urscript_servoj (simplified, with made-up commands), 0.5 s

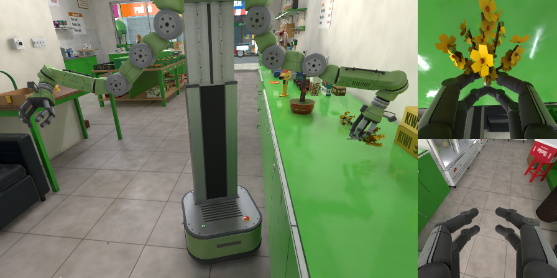R joints 101 48 -13 71 100 -128 55, 175 -769 241, 79 -11 -60, -11 -99 4, 30, tips 18 -23 147, 18 22 147, -18 23 146, -18 -23 146. L joints 55 25 42 16 51 -133 145, 341 559 82, -18 -32 -93, 87 -49 0, 6, tips 19 10 144, 18 -11 145, -18 -4 145, -18 5 145. Torso joints 699. Base. Camera 1197 -244 523, -91 15 -39, 19 98 -5
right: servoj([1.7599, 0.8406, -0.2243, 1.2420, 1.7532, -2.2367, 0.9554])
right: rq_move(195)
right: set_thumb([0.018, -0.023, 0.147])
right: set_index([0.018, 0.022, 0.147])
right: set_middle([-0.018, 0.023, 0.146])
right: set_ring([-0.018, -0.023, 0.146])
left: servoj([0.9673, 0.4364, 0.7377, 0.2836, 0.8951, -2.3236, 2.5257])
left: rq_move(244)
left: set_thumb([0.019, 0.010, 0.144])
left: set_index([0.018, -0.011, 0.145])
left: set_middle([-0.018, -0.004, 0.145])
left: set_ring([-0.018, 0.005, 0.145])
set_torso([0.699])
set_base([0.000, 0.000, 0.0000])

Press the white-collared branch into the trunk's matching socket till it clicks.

right: servoj([1.7599, 0.8410, -0.2253, 1.2404, 1.7513, -2.2345, 0.9522])
right: rq_move(194)
right: set_thumb([0.018, -0.023, 0.146])
right: set_index([0.018, 0.023, 0.147])
left: servoj([0.9659, 0.4157, 0.7903, 0.2768, 0.9261, -2.3679, 2.5580])
left: rq_move(255)
left: set_thumb([0.019, -0.019, 0.126])
left: set_index([0.018, 0.031, 0.114])
left: set_middle([-0.018, 0.038, 0.110])
left: set_ring([-0.018, -0.036, 0.111])
set_base([0.000, 0.000, -0.0004])
